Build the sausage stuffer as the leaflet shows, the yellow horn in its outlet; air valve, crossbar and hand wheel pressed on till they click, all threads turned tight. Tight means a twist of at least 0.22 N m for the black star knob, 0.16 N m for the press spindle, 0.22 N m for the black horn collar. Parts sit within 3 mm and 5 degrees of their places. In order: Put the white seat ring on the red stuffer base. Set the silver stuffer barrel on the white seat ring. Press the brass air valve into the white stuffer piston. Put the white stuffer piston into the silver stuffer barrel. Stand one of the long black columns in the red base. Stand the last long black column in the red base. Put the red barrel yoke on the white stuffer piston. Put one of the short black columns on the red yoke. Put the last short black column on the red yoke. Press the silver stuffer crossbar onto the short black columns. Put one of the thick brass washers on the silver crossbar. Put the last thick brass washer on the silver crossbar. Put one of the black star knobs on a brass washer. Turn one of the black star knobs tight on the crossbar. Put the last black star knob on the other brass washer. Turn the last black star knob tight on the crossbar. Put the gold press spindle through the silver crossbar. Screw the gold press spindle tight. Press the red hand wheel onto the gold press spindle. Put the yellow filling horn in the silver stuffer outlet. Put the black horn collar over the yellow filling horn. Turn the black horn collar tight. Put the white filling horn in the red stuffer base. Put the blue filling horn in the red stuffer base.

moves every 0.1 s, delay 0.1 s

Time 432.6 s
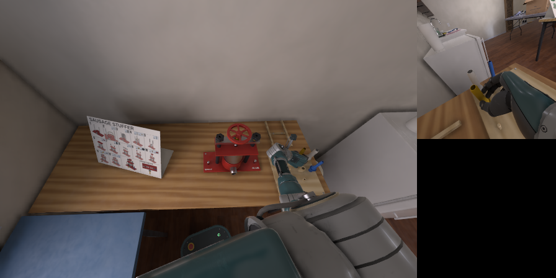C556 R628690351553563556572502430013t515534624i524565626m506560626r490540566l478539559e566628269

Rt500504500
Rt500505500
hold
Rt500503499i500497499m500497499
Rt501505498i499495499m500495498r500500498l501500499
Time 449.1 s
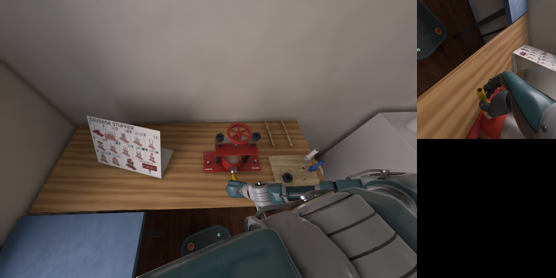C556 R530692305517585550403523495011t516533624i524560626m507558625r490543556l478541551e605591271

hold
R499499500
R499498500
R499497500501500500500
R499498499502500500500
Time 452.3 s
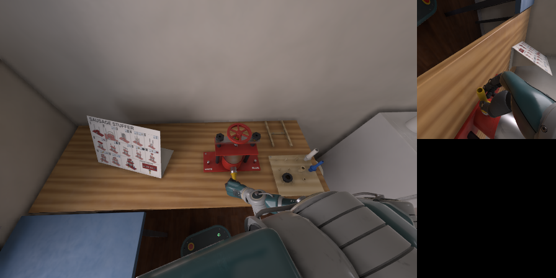C556 R530697312517570570403523501011t515533624i524560626m506559625r490543556l478541551e602601259

Rt503519494i497487495m500493497
R499500501500501500500t501506498i499496498m500498499
Rt500499500i500501500m500501500
Rt500499500m500502500
R499499501t500499500i500502500m500503500
Rt500498500i500502500m500503500
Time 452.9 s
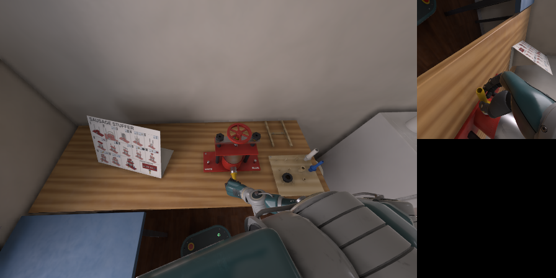C556 R530697312518570569403523502015t516531624i524561626m506560625r490543556l478541551e602601259

Rt500495499i500507499m500506500r500499501l500499501
R497495493t499490500i500511500m500510501r500499502l500499504
R495486484t499492500i500509500r500498506l500499503
R496479480t500496500i499505500m500506500r500499504l501499506
R498477483t500499500r501497504l501499504
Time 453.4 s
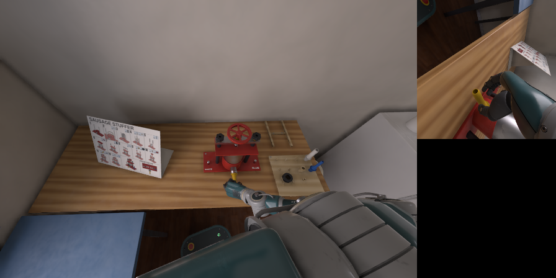C556 R529692308518570569403523502035t515522624i524572626m506570626r490541560l478540554e604598258

R503477492r501498503l501500503
R510479501r500499503l500500502
R514485505i500499500
R514493504l500500501
R509498502r500501502
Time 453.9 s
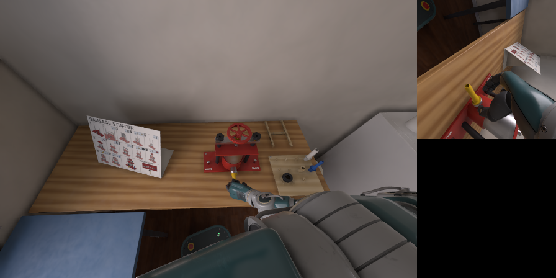C556 R533683306518570569403523502036t515521624i523572625m506572625r490539564l478540559e609590260

R504500500l501499501
R500500500
hold
hold
B499498501
B497494503
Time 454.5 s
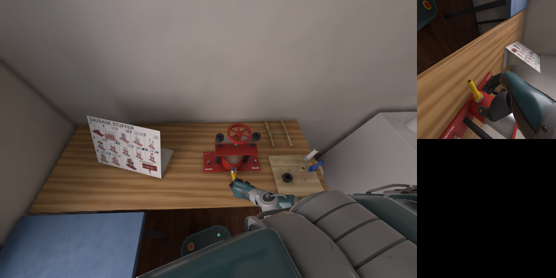C556 R535682307518570569403523502035t515521624i523571625m506572625r490540566l479539560e610587261

B494487507
B491480510
B488473513
B485468516
B483464519
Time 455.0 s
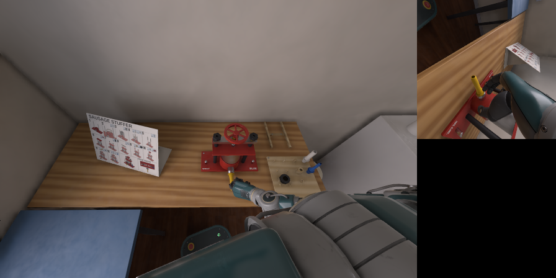C556 R536682307518570569403523502035t515521624i523571625m506572625r490540566l479539560e611587261

B482460521
B480456522
B479453523
B479452524
B478451525
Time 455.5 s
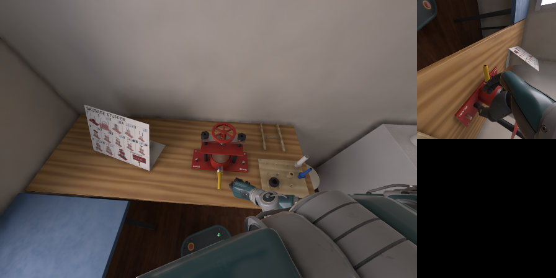C556 R536682307518570569403523502035t515521624i523571625m506572625r490540566l479539560e610587261

B478451525
B479452525
B480454524
B480457522
B482460520
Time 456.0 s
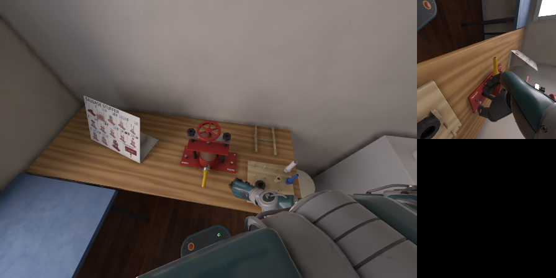C556 R535682307518570569403523502035t515521624i523571625m506572625r490540566l479539560e610587261

B484465518
B486470515
B488475513
B491481510
B494488506
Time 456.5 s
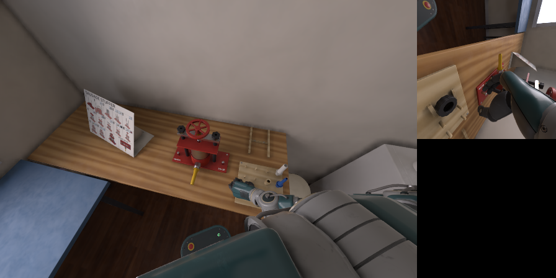C556 R535682306518570569403523502035t515521624i523571625m506572625r490540566l479539560e609588261

B497494503
hold
hold
hold
hold
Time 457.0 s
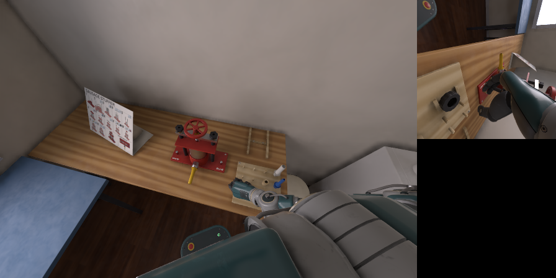C556 R535682306518570569403523502035t515521624i523571625m506572625r490540566l479539560e610588261

hold
hold
hold
R499502502494496496500t500499500i500502500m500502500
R500503504488491493500t500493500i500507500m500507500
